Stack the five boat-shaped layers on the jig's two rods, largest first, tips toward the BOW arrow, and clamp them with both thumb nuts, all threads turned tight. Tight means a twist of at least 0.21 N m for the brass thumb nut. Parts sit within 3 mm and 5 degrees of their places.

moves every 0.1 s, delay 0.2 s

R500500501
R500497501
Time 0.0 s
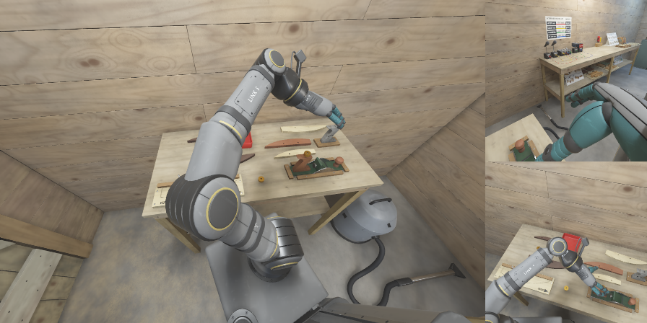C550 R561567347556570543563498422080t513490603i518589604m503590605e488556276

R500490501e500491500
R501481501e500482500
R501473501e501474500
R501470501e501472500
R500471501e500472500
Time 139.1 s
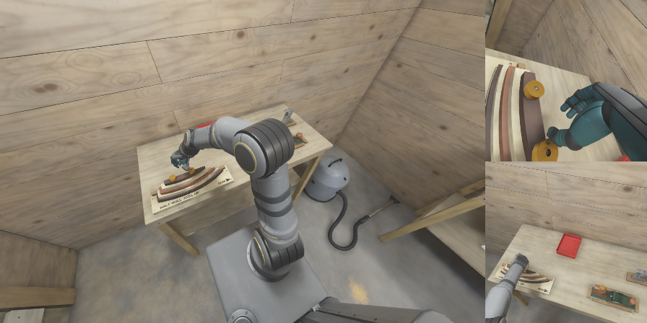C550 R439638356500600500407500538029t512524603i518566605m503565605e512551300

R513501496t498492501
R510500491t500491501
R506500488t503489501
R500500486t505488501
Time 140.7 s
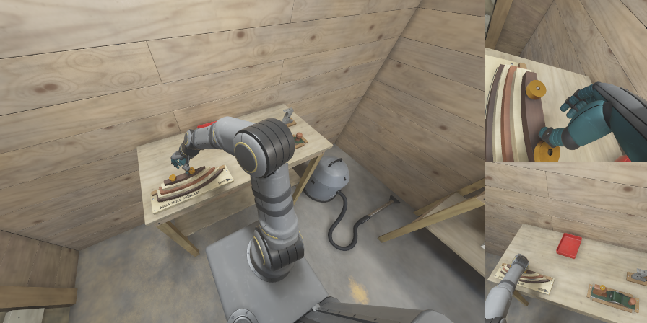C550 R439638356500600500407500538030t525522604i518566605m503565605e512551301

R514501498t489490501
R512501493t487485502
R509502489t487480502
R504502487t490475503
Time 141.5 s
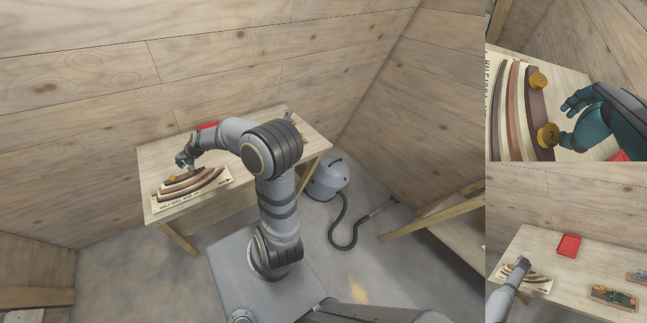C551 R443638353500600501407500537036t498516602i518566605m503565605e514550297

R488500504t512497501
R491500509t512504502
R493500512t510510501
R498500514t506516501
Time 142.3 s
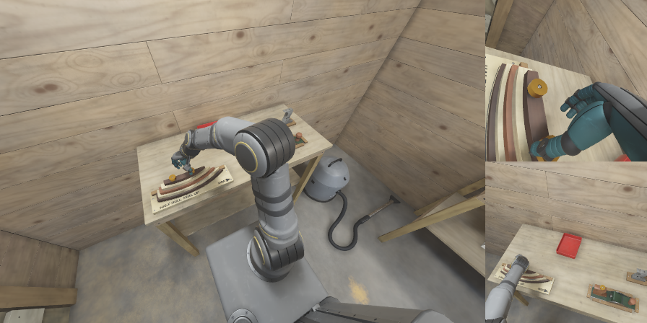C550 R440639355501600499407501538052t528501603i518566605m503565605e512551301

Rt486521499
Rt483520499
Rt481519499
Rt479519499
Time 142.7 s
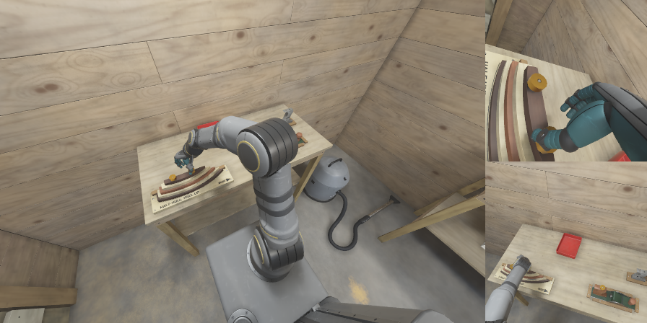C550 R442639356501600499407501538043t532509603i518566605m503565605e513551301

Rt477519498
R500499508t476520498
R499499504t474520497
R498499499t474521497
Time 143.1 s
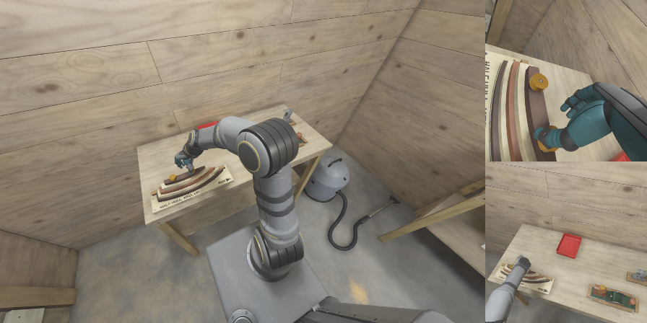C550 R442639355501600499407501538042t529510603i518566605m503565605e513551301

R497500495
R495500495t477520496
R492500500t478519495
R490500506t478514494
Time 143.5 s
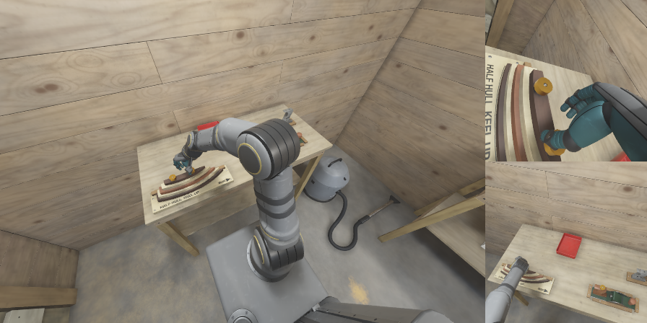C550 R440639351501600499408501538032t517520604i518566605m503565605e513550299

R491500511t481507495
R494500511t492495499
R499499511t509485505
R504499512t514483505
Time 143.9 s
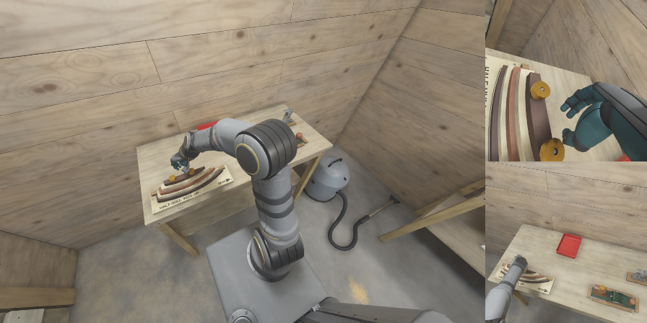C550 R438639353500600500407500538023t498530599i518566605m503565605e511551299

R510500512t513487504
R514500508t508492502
R517501503t505490501
R517501498t503488501
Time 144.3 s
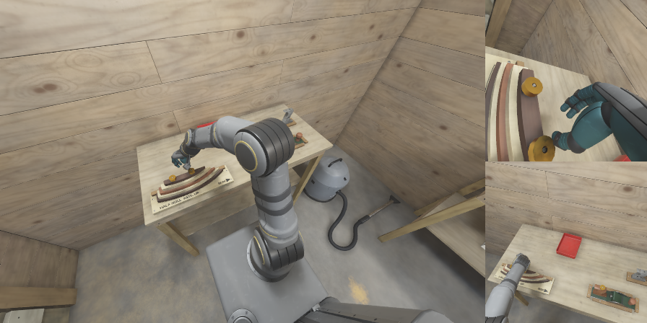C550 R440638357500600500407500537030t511522603i518566605m503565605e512552301

R514501492t504486501
R509501488t505485501
R502500485t506488501
R495500486t507493501
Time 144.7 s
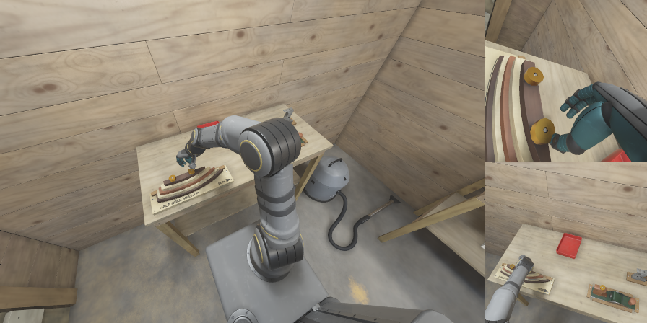C550 R444639355500600500407500537042t510510604i518566605m503565605e514550299

R489500488t506498501
R486500493t504502501
R485500497t502505500
R486500502t500508500
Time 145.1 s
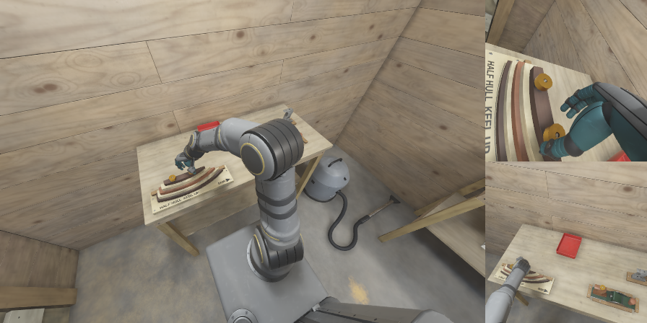C550 R442639352500600500407500537049t516503605i518566605m503565605e513550298

R489500507t498509500
R493500511t497511500
R499500514t496511500
R505499515t494510499
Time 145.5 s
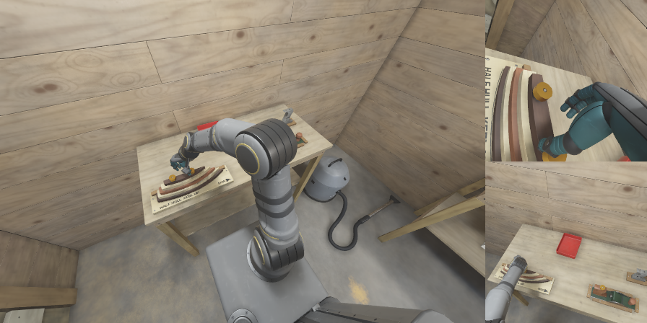C550 R438639353500600500407500538045t520508605i518566605m503565605e511551300

R511500514t492507499
R514500511t491502499
R512501508t489497500
Rt490492501
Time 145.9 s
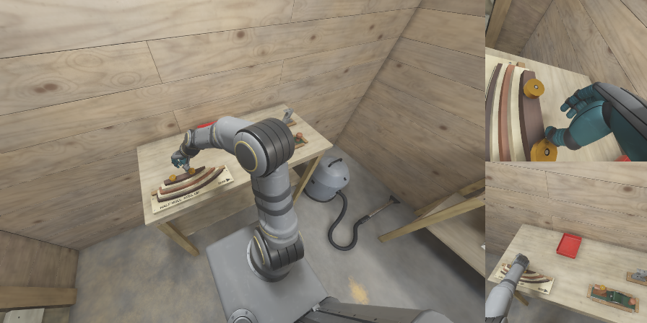C550 R440639356500600500407500538028t516525603i518566605m503565605e512552301

Rt492489501
Rt495488501
Rt498488501
Rt501489501
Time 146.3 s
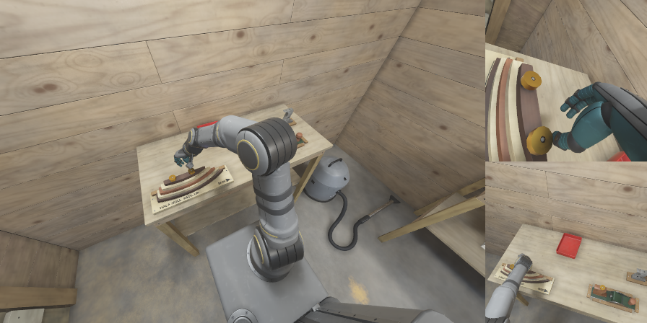C550 R441639357500600500407500537034t507518603i518566605m503565605e513552301

Rt503491501
Rt505492501
Rt506494501
R502500499t507496501
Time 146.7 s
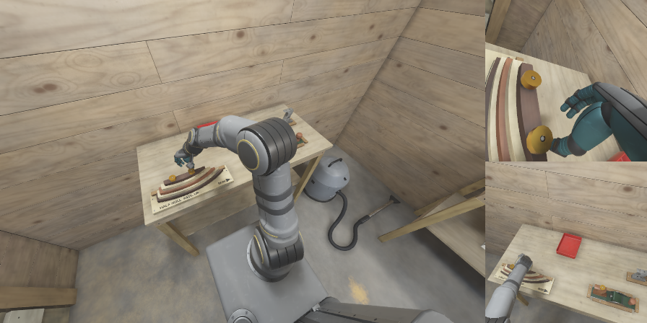C550 R441639357500600500407500537041t507512604i518566605m503565605e513552301

R504500498t507497500
R506500497t508499500
R507500496t508500500
R507500495t508500500
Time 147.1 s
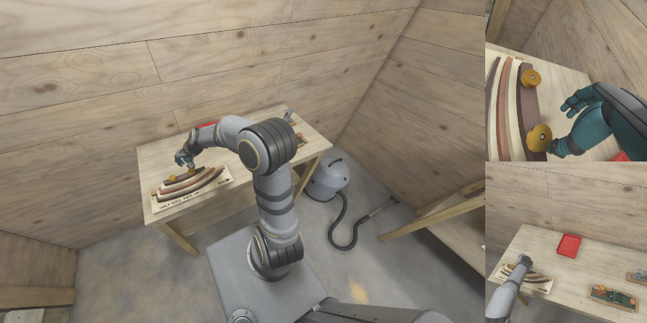C551 R442639357500600500407500537042t509510604i518566605m503565605e513551301

R506500494t508500500
R504500493t508501500
R503500491t508501501
R501500491t508502501
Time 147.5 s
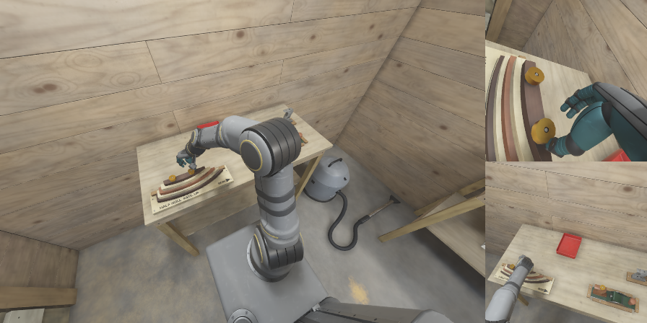C551 R444639356500600500407500537042t511510604i518566605m503565605e514551300

R499500491t508504501
R497500491t507506500
R495500492t506508500
R494500494t505509499
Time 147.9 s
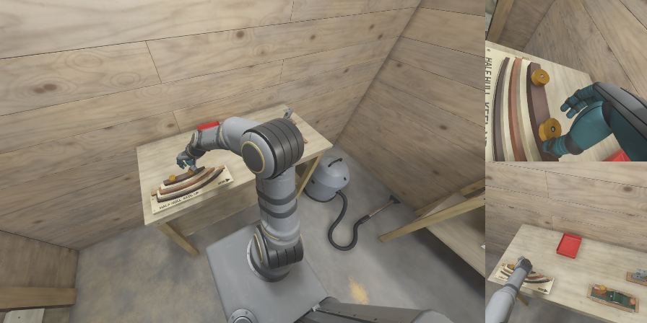C550 R444639354500600500407500537045t514507605i518566605m503565605e514550298

R492500496t503511499
R492500497t501512499
R491500498t499512499
R492500501t498512499
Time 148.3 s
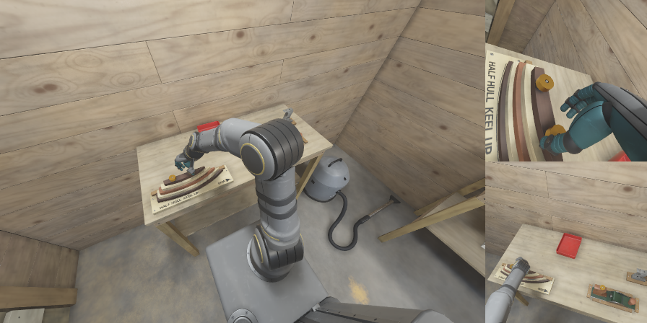C550 R442639351500600500407500537042t519510605i518566605m503565605e514550298

R492500503t496510499
R493499504t495508499
R493499505t494505499
R495499506t493503499
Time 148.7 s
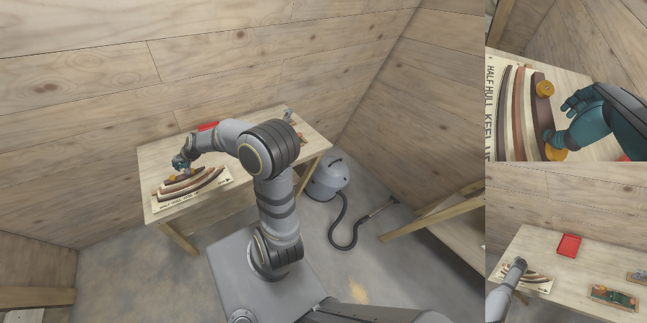C550 R439639352500600500407500537034t518518604i518566605m503565605e512550299

R496500508t493500499
R498501508t493497500
R500500508t495495500
R502500508t496494501
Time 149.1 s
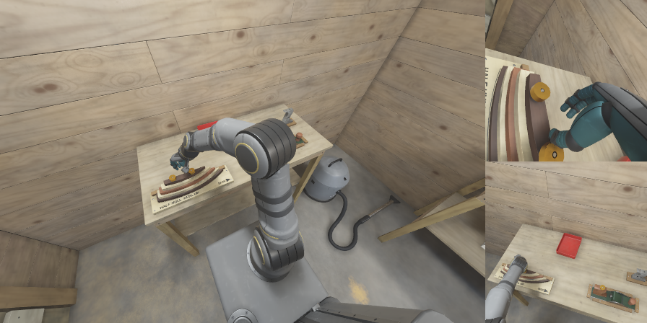C550 R438639353500600500407500537031t513521603i518566605m503565605e511551300

R504500508t496493501
R506500508t497492501
R508500507t497490501
R509500506t497489501
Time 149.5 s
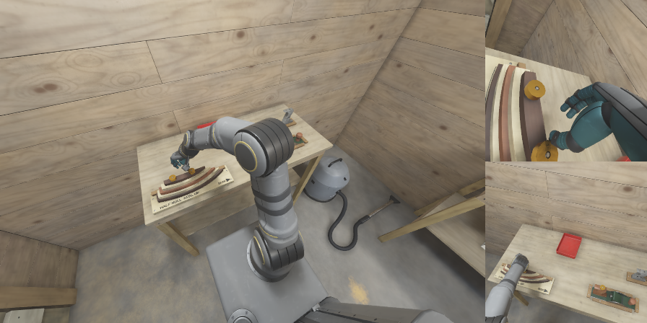C550 R438639355500600500407500538032t512520604i518566605m503565605e511552301

R510500504t498488501
R509500502t499487501
Rt501486501
Rt503486500
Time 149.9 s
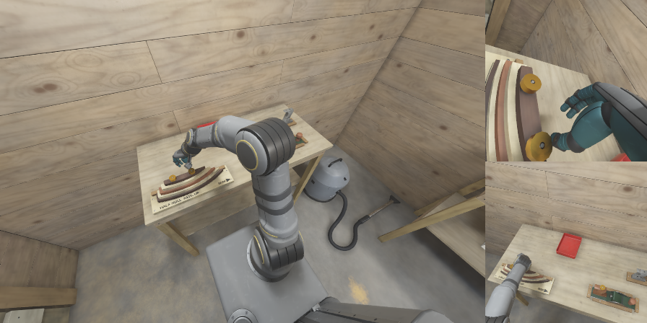C550 R440639357500600500407500537036t508517604i518566605m503565605e512552301

hold
Rt506492500
R501500499
Rt508496500
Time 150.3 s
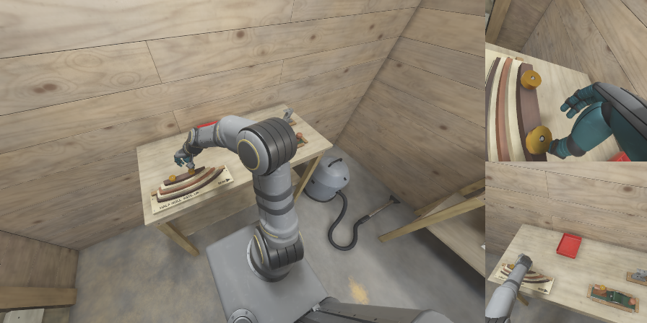C551 R441639357500600500407500537044t508508604i518566605m503565605e513552301

Rt508498500
R501500498t508499500
R502500497t509500501
R504500496t509501501
R506500495t509502501
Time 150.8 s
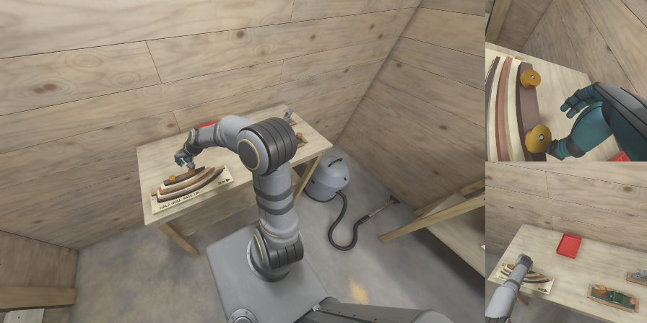C551 R441639357500600500407500537044t510509604i518566605m503565605e513552301

R507500494t509502500
R506500493t510501500
R504500491
R503500490
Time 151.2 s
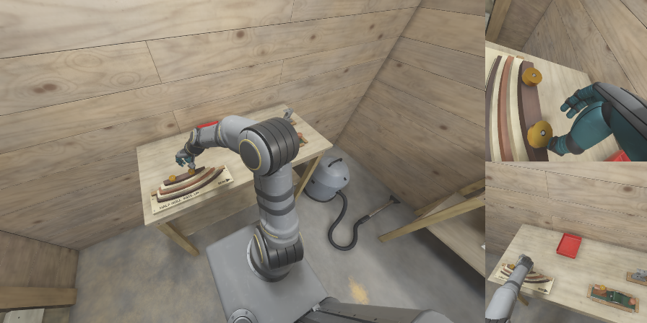C551 R443639357500600501407500537038t511514604i518566605m503565605e514551300

R501500489
R499500488t511499500
R497500488
R495500488t513501500
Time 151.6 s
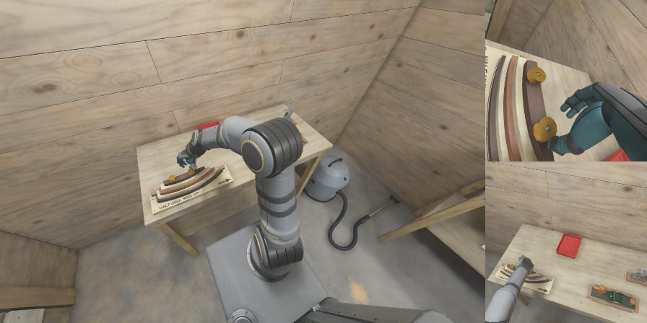C551 R444639355500600501407500537041t510512604i518566605m503565605e514550299

R493500489
R491500491t514505500
R490500492t515508500
R489500493t516511500
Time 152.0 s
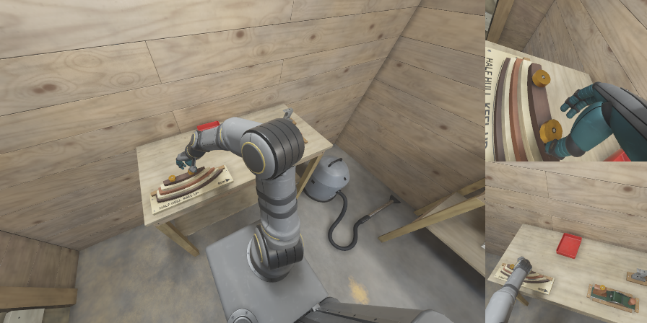C551 R443639353500600501407500537047t509506604i518566605m503565605e514550298

R490499498t507513499
R493500502t495505500
R493500503t490499500
Rt489497500
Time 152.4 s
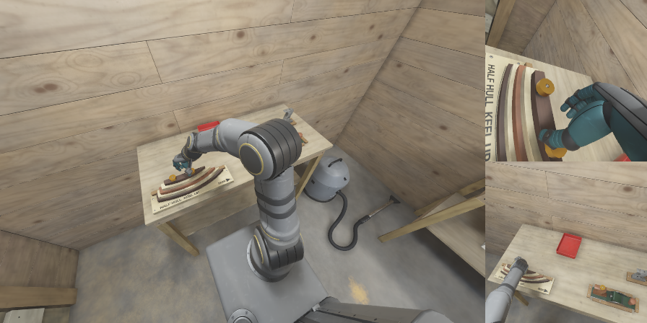C550 R440639352500600500407500537037t525516604i518566605m503565605e513550298

Rt493497500
Rt492499500
Rt492500500
Rt491501500
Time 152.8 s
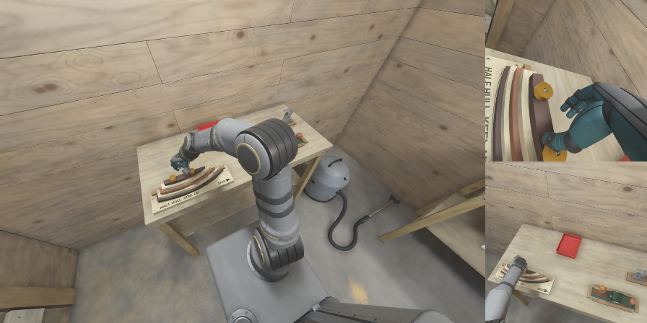C550 R438639352500600500407500538040t517512605i518566605m503565605e512551299

Rt491501499
R501499502t490501499
R499497500t490502499
R499494498t489502499
R499488499
R502485500500493500500
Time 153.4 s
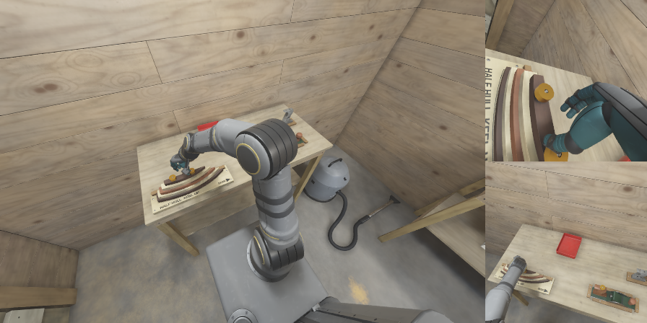C550 R438639351500600500407500538039t513513604i518566605m503565605e512550298

R507485502500477500500
R512489504500460500500
R515495503500447500500t503499501
R517497504500440501500t506499501
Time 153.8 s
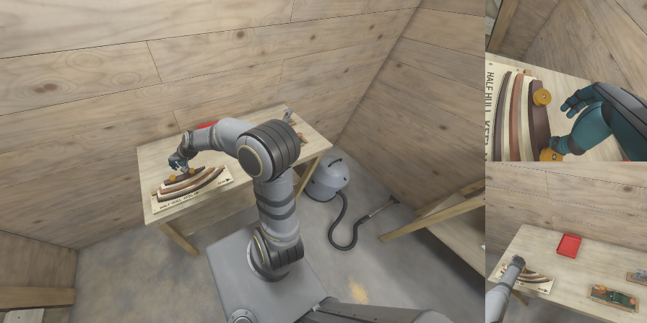C550 R439635351501600500404501527038t506515604i518566605m503565605e514550299

R518499503500438501500t506499501
R518499504500440501500
R516500503500447500500t502500500
R513500502500459500500
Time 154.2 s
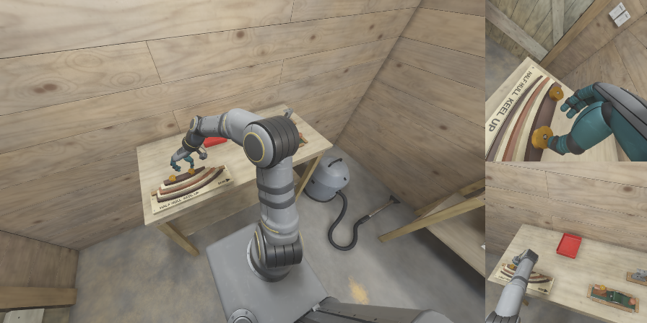C550 R444634351500600501410500457039t511514605i518566605m503565605e515557311

R508500501499475500500
R504500501499488499500
hold
hold
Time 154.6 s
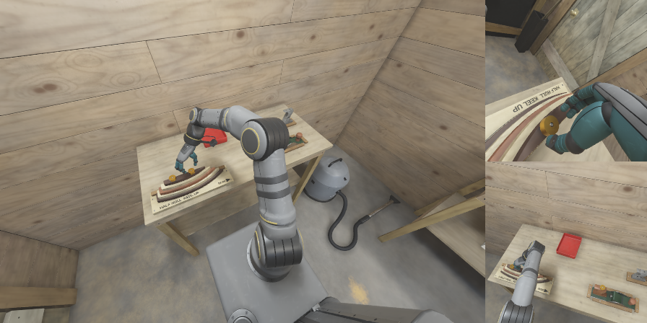C550 R447634352499600501431500428039t512514604i518566605m503565605e514562318

R500500500500500500500
hold
R500504499
R500509497
R500514497
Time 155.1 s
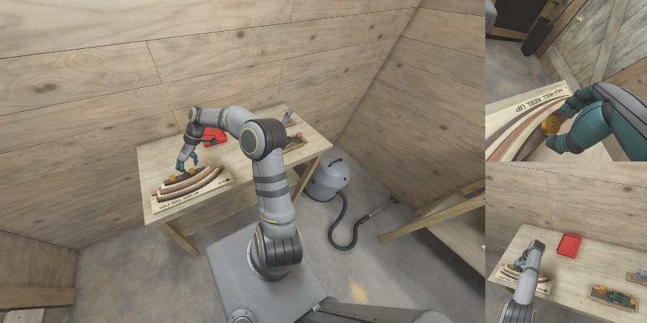C550 R447634352500600501432500427039t512514604i518566605m503565605e513563318

R500517498t500502500i500499500m501499500
R500515500t500505500i500495500m501496500
R500511500
Rt500505500i500495500m500496500
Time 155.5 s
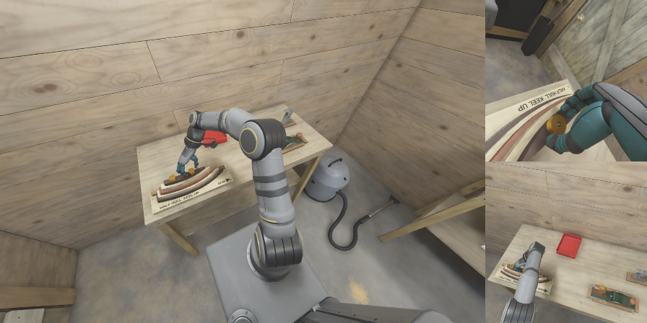C550 R447640351500600500431500427034t513516605i518563605m504563605e513564319

Rt500504500i500496500m500496500
Rt500504500i500496500m500496500
Rt500505500i500496500m500496500
Rt500505500i500496500m500496500
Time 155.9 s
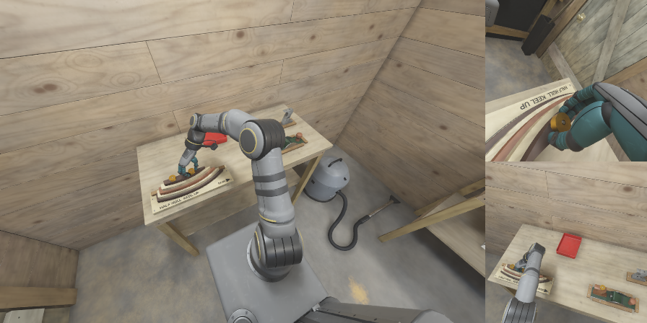C550 R447640351500600501431500427027t512519605i518558605m504558605e513564320

Rt500506499i500496500m500496500
Rt500507499i500498500m500496500
Rt500502499i500501500m500498500
R500501500500506500500t501511497i500494498m500498499
R500501500500514500500t502522494i499487496m500495498
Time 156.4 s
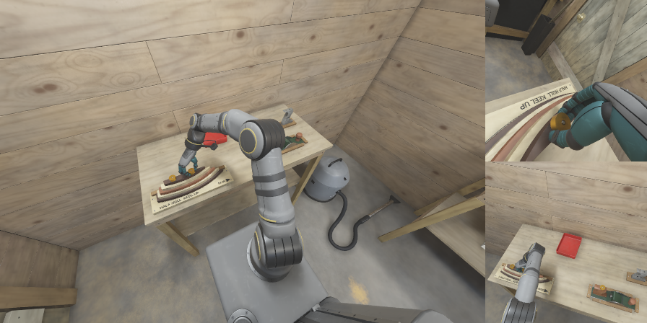C550 R447640351500600501431500427022t512520605i518556605m504554605e513564320

R500501500500522500500t504531488i499481493m500491496
R500501500499526501500
R500501501499527501500t506530488i499482493m500491496
R499501501500527501500
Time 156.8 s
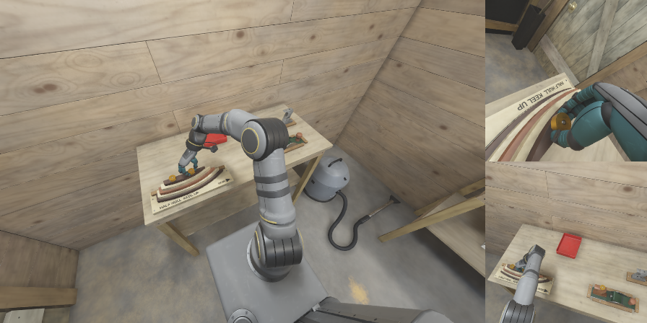C550 R447640351500600501417500444018t508523604i518553605m503554605e515561317

R499501501500527500500t510529488m500490496
R499501501500527500500
R499501502500528500500t513529488
R499501502500528500500
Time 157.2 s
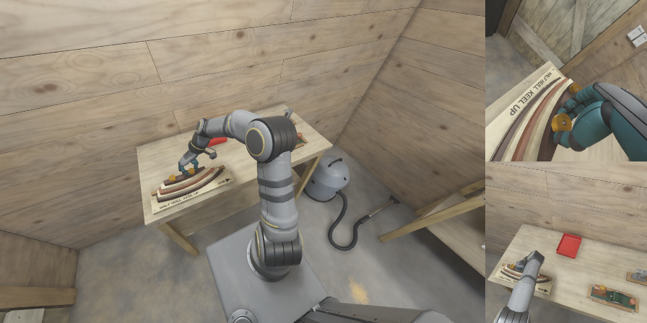C550 R447640351500600501405500469018t506523604i519553605m503554605e517557312

R499500502500528500500
R499501501500527501500
R500501501500527501500t513530488
R500501501500527501500
